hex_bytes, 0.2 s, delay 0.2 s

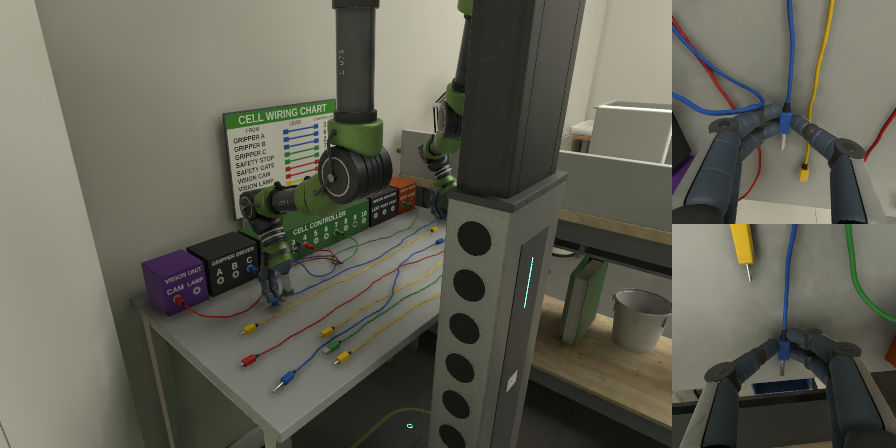R 373 570 1468, -2 100 8, -74 -7 67, 7, tips 0 -13 144, 12 11 146, -12 11 146. L -157 572 929, -8 100 2, 68 7 -73, 8, tips 0 14 145, 12 -11 146, -12 -11 146. Base. Camera 1397, -1 38 93, 100 2 0

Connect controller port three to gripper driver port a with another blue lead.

8078097EB800800800FFF80080F8038007F38018008008008047FC7EC800800800FFF800800800800800800800800800800800800
